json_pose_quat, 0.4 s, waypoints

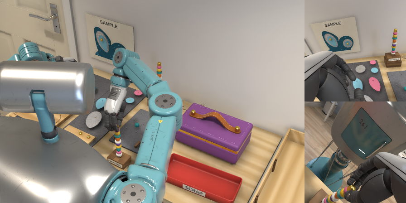R 428 60 174, 0 0 -100, -100 -7 0, 10, tips 15 34 124, 24 59 125, 7 59 125. L 512 281 220, 18 -47 -87, -94 -35 0, 10, tips 18 -29 106, 18 -65 108, 6 -44 74. Base. Camera -341 -551 1026, 68 41 -61, 52 -85 0
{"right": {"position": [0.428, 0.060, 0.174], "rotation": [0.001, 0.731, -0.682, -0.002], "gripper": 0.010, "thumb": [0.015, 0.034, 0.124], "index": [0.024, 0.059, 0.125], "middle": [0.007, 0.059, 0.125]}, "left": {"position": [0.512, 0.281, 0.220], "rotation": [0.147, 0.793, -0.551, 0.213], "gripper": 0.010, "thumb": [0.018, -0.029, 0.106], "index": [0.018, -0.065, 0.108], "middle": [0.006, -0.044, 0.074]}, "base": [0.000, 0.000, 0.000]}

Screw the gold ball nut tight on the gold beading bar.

{"right": {"rotation": [-0.003, 0.641, -0.768, 0.000], "gripper": 0.000, "thumb": [0.016, 0.042, 0.122], "index": [0.023, 0.055, 0.124], "middle": [0.006, 0.055, 0.123]}, "left": {"thumb": [0.018, -0.029, 0.107], "index": [0.018, -0.065, 0.107]}}
